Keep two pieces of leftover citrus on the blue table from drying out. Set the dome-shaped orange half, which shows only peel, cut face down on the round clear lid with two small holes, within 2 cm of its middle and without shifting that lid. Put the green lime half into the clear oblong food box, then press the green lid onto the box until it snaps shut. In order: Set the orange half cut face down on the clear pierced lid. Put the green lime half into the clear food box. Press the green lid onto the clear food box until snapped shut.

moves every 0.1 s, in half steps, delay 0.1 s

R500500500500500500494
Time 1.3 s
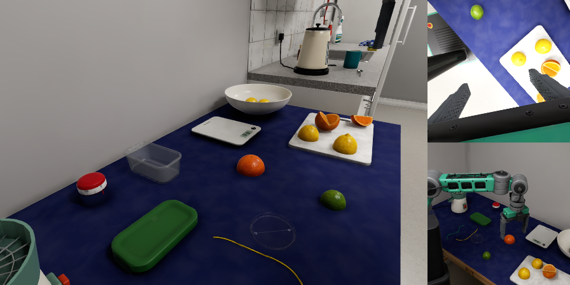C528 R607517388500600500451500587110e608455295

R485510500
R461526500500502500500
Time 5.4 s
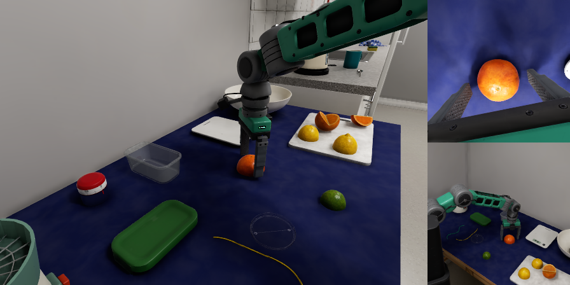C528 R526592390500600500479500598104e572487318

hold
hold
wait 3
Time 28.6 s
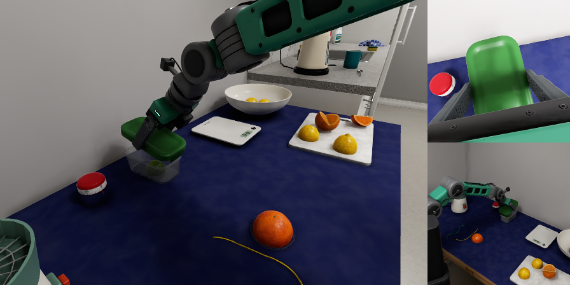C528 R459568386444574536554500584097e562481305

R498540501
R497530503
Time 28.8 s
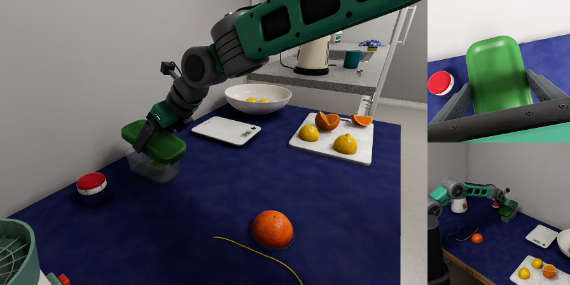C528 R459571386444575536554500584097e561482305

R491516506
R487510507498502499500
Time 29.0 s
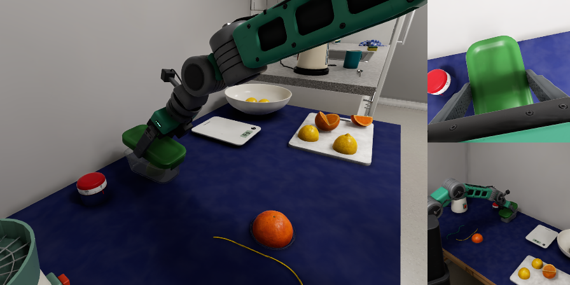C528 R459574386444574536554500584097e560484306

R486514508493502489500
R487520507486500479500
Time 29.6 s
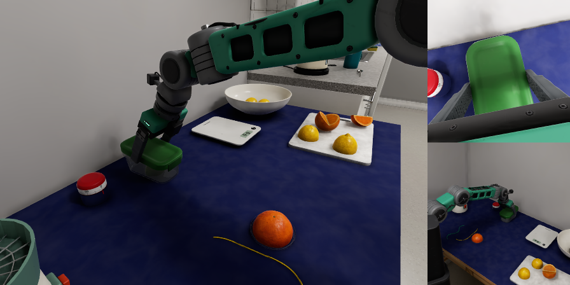C528 R456580388458586527554500584097e553499311

R500514500496500493500
hold
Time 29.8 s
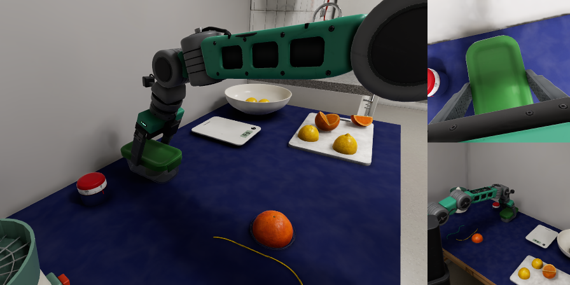C528 R455581388462589524554500584097e551506312

hold
hold
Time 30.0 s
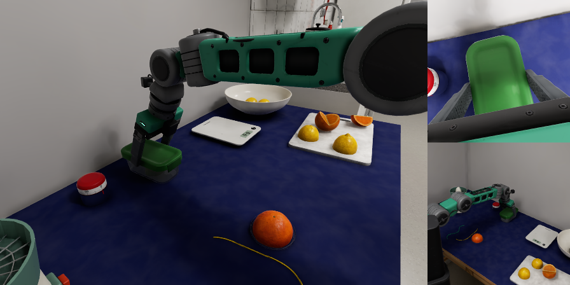C528 R455582388464590524554500584097e551509313

R500510500
R501514502
R501520502
R500524500
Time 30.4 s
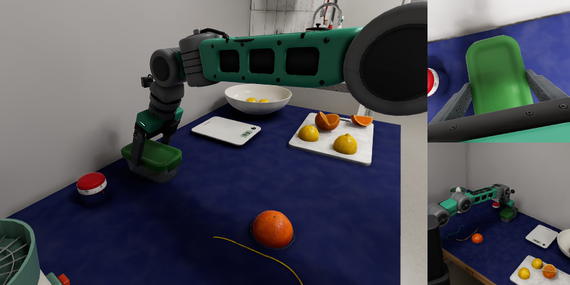C528 R455582388463590524554500584097e551509313

R500530500
R500534500
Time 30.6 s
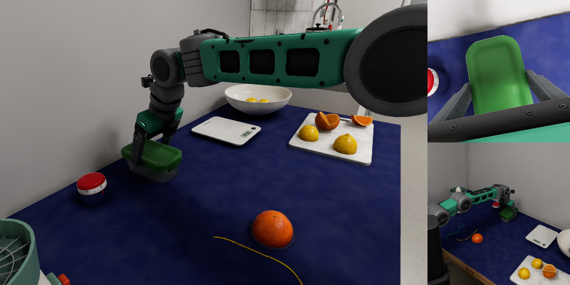C528 R455582388463590524554500584097e551509313

R500538500
R500542500
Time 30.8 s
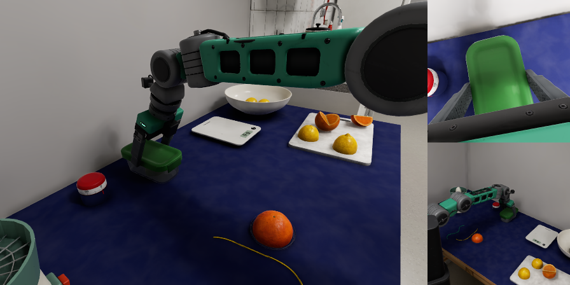C528 R455582388463590524554500584097e550509313

R500546500
R500552500
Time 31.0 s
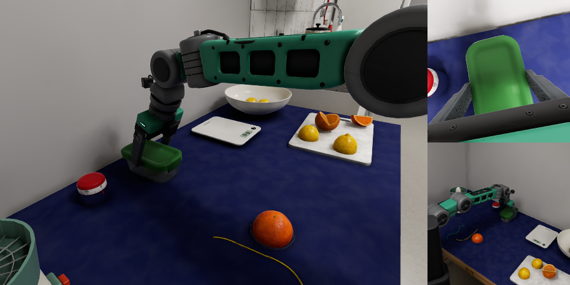C528 R455582388463590524554500584097e550510313

R500556500
R500562500
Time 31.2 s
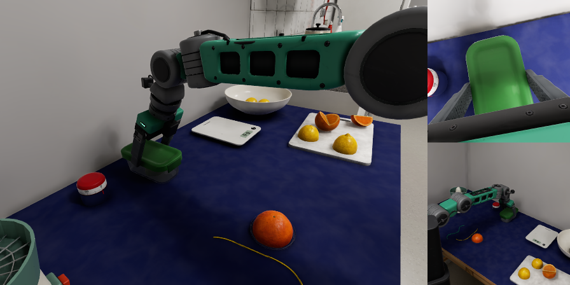C528 R455582388463590524554500584097e550510313

R500566500
R500572500
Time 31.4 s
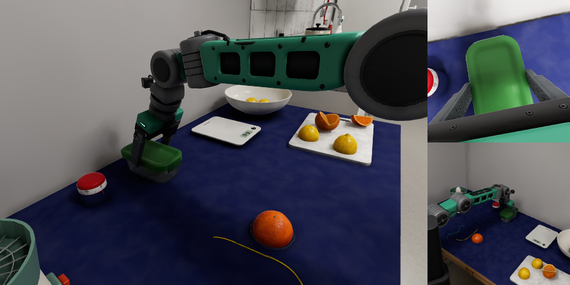C528 R455582388463590524554500584097e550510313

R500576500
R497506503
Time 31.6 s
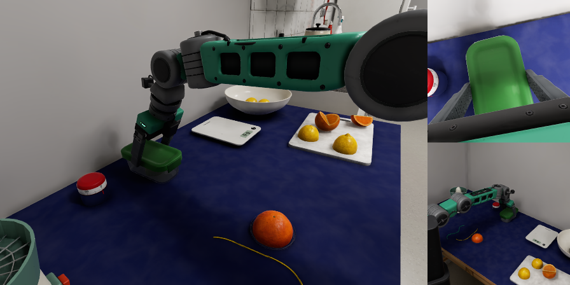C528 R455582388463590524554500584097e550511313

R498506501
hold
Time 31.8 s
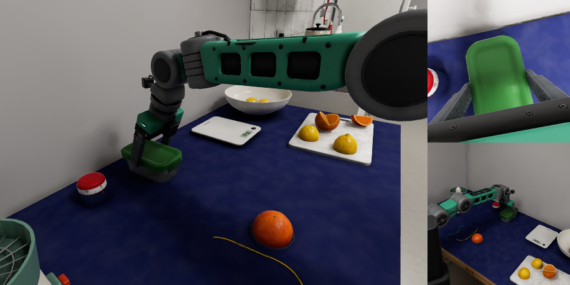C528 R455582388463590524554500584097e550510313

hold
R500506500
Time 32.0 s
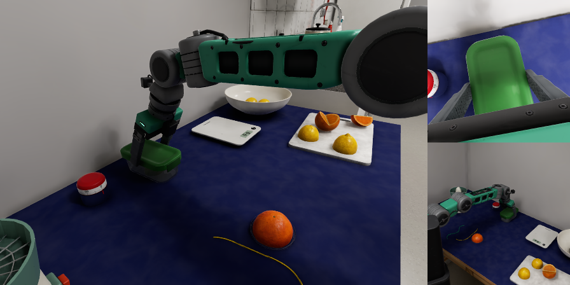C528 R455582389463590524554500584097e551510313

hold
hold
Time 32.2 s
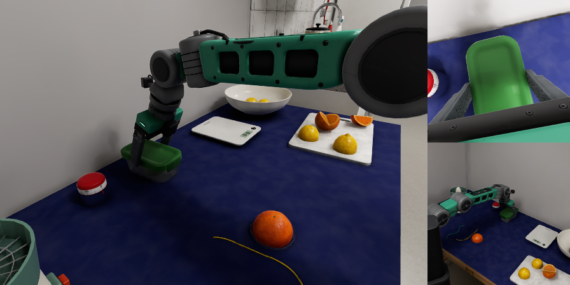C528 R455582389463590524554500584097e551510313

R504508499
R504508499499500498513
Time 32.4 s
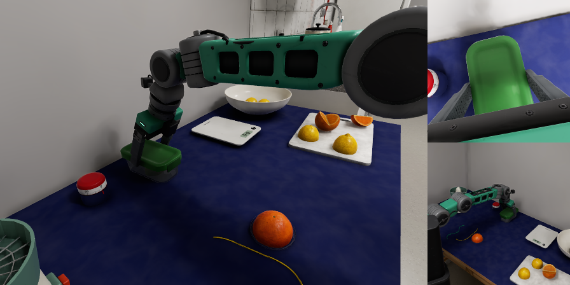C528 R455582389463590524554500584097e550510313

hold
hold
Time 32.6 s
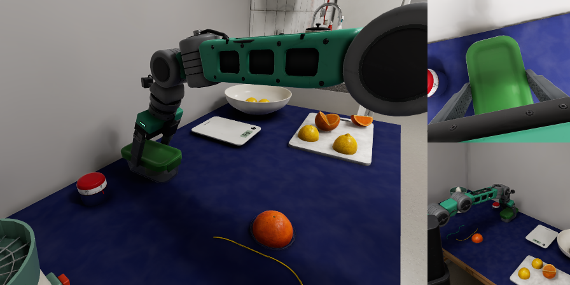C528 R455582389463590524554500584097e551509313

hold
hold
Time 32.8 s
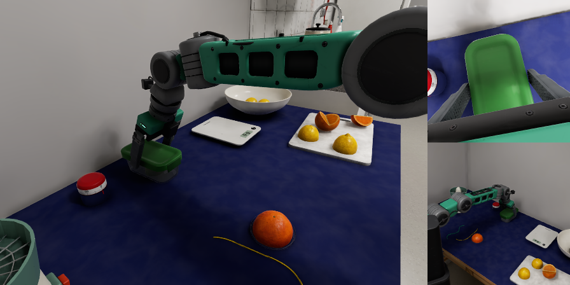C528 R455583389464590523554500584109e550510313

hold
R500496500
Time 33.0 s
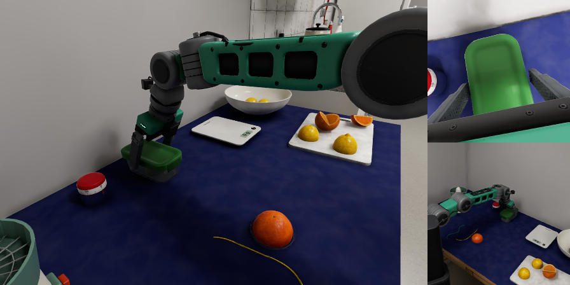C528 R455583388464590524554500584110e550510313

R500472500
R501444498
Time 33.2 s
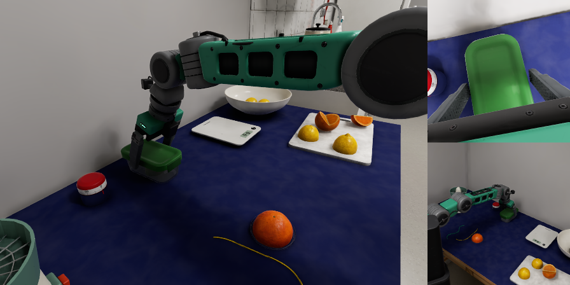C528 R456582388464590524554500584110e550510313

R510422491
R520418482
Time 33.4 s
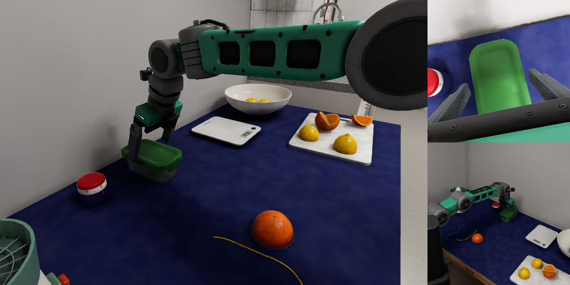C528 R456576388464590524554500584110e551507312

R527432476
R529454476
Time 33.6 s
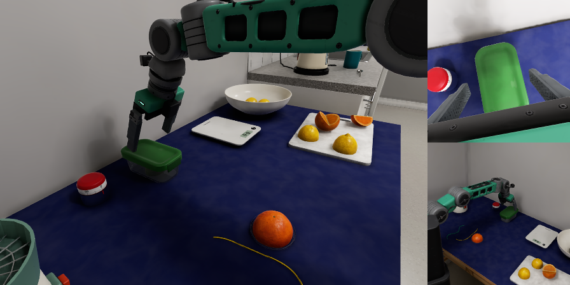C528 R458567386463590524554500584110e553499311

R519478485
R509492494
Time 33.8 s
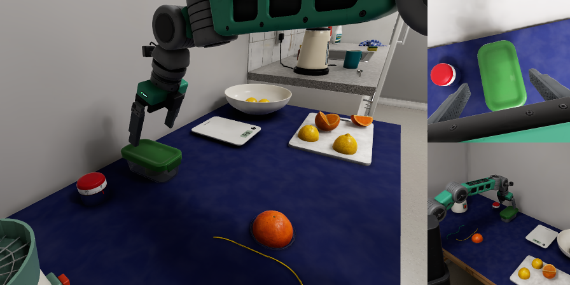C528 R461563384463590524554500584110e555491308

hold
hold
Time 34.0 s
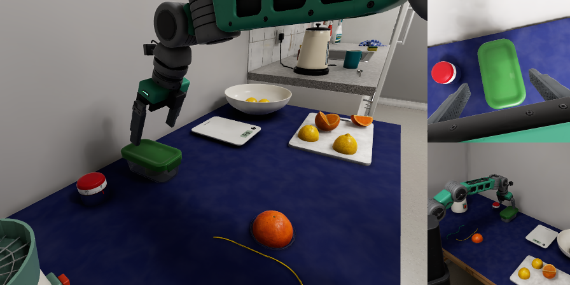C528 R461563384464590524554500584110e556489308

hold
hold
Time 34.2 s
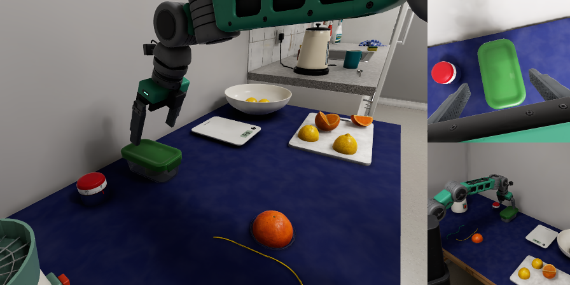C528 R461563384464590524554500584110e556489308

hold
hold
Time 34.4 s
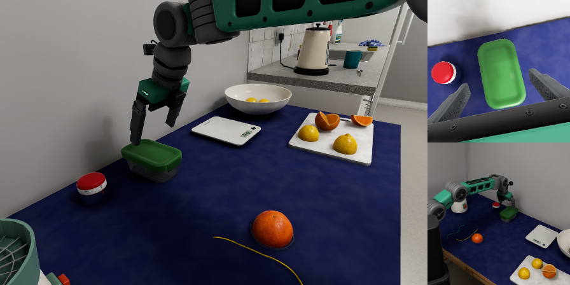C528 R461563384464590524554500584110e556490308

hold
hold
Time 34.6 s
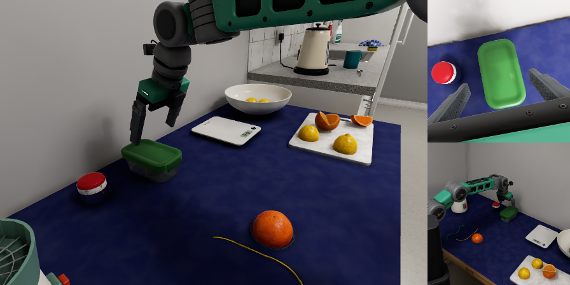C528 R461563384464590524554500584110e556490308

hold
hold
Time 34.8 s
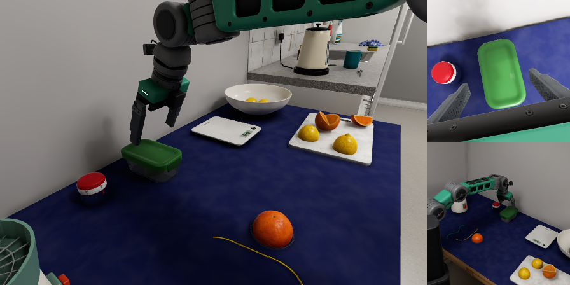C528 R461563384464590524554500584110e556490308

done
